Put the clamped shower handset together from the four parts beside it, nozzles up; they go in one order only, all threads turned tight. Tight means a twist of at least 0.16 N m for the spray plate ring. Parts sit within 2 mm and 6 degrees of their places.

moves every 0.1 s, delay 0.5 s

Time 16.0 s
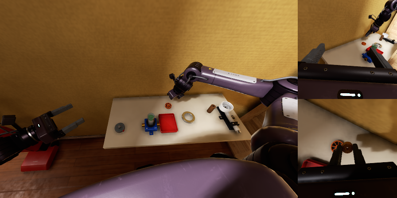C552 R544637365497592539584482550027e606559300 L421596308565517574576492435110e405610193

R554497495499504496500
R554497494499504497500
R554497492498505497500
R554497490497505497500
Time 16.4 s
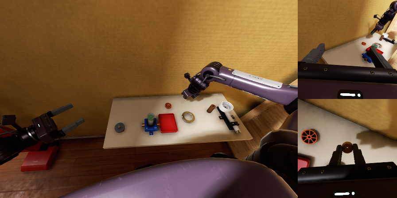C552 R568636365505592539587477544027e616557289 L421596308565517574576492435110e405610193

R551497489494504500500
R548498487488504503500
R544499486484504506500
R540500487484504507500
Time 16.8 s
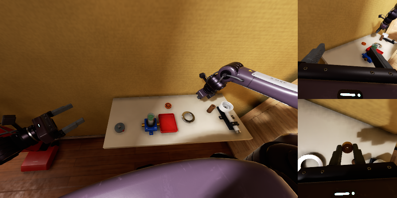C552 R593635363512592536588473539027e622555278 L421596308565517574576492435110e405610193

R539501486485503508500e493500519
R539504484487503508500e491499521
R532506488492503505500
R519509492496502502500
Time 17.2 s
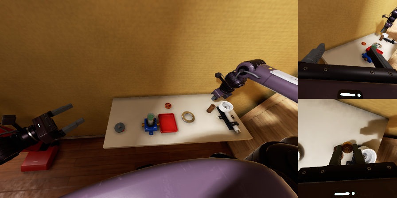C552 R615634359512597523591480536027e624553272 L421596308565517574576492435110e405610193

R507508496
R502503498
hold
hold
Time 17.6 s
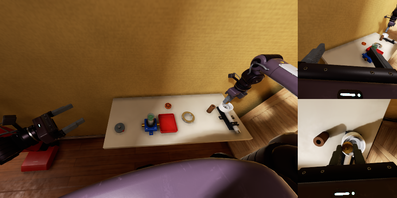C552 R632636353501600502594499534027e621554279 L421596308565517574576492435110e405610193

R499499499
hold
hold
R497499499
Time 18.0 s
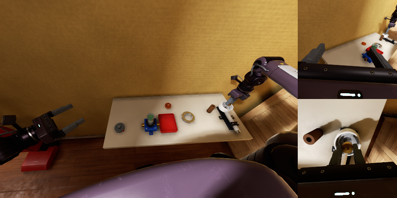C552 R635639352500600499594500533027e619554282 L421596308565517574576492435110e405610193

R496499499
hold
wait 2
R500502498
R502506498
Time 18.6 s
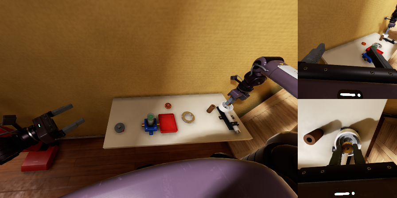C552 R635639352500600500594500533027e619554282 L421596308565517574576492435110e405610193

R502508498
R500509498
R499508499
R499506499
R499505499
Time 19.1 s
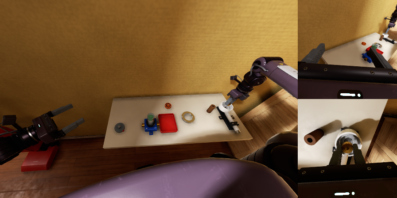C552 R635640352500600500594500533027e619555282 L421596308565517574576492435110e405610193

R499504499
hold
hold
hold
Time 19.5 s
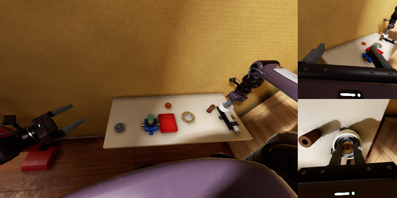C552 R635644351500600500594500533027e619556283 L421596308565517574576492435110e405610193

hold
hold
hold
R500498499
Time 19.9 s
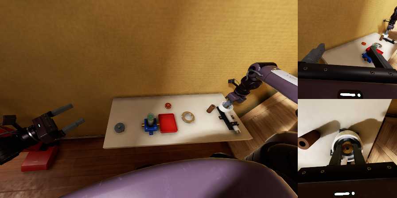C552 R635646351500600500594500533027e619556283 L421596308565517574576492435110e405610193

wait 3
R499501499
R499504499
R499506499
R499506499
R499504499
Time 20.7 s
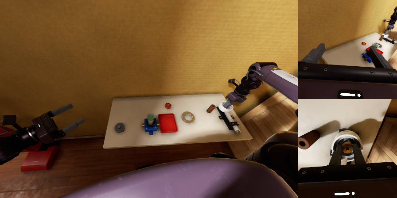C552 R636646351500600500594500533027e619556283 L421596308565517574576492435110e405610193

R499503499501500500510
R499503499501500500503
R499503500500500500500
hold
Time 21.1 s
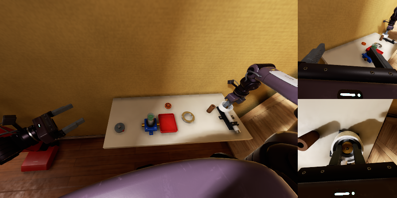C552 R636648352500600500594500533027e618557284 L421596308565517574576492435110e405610193

hold
hold
hold
hold
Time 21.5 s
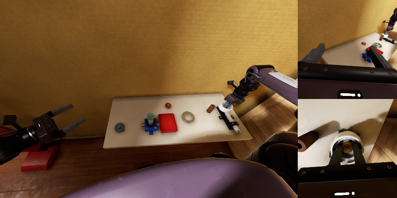C552 R636649352500600500595500533030e619557284 L421596308565517574576492435110e405610193

R499500500
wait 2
R499493500500500500494
R499485500
R498475500501500500496
R495470501503500500500
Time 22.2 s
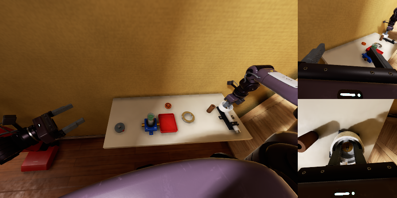C552 R636649352500600500595500533029e618557284 L421596308565517574576492435110e405610193

R484472501507501498500
R473476503512502496540
R465484505515502495540
R460491506517502495535
R452496507517501497500
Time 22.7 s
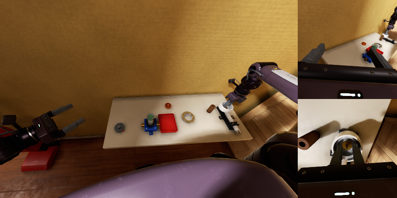C552 R635644351500600500595500533023e619556282 L421596308565517574576492435110e404610193

R447499507515501500500
R445502506509502504500
R444503505504502507500
R443503504502501507500
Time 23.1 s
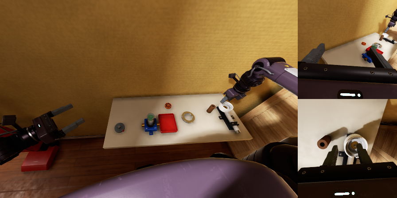C552 R625634354505599516595490530054e624553270 L421596308565517574576492435110e405610193

R444503503502501507500
R444503503501502506500
R445503503500502505500
R445504503500502505500e484503534
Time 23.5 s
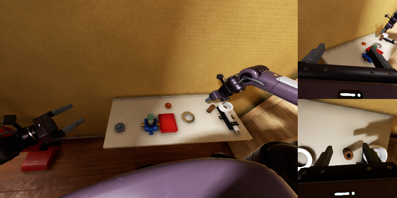C552 R603634357507593536596484524074e626552266 L421596309565517574576492435110e405610194

R445504504499503504500e480504537
R445504504500503503500e475507538
R446509502500502502500
R450512504502502502500
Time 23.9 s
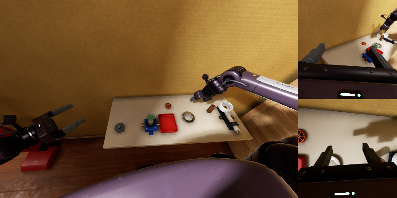C552 R579636359499592538597493521074e623554275 L421596308565517574576492435110e405610193

R457516503504503501500
R473517501
R489515500502501500500
R498508500
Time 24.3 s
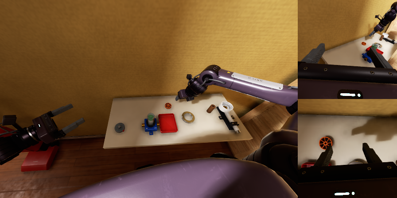C552 R554638361495593537599499517074e615557290 L421596308565517574576492435110e405610193

hold
hold
hold
hold
